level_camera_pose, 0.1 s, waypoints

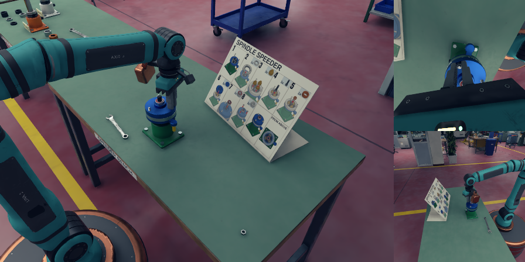R -91 635 861, -1 100 0, -44 -1 -90, 12. Camera 789, 0 66 75, 100 1 0
R477659465499600500456499410012

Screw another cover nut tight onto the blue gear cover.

R477659465500600500404500474000
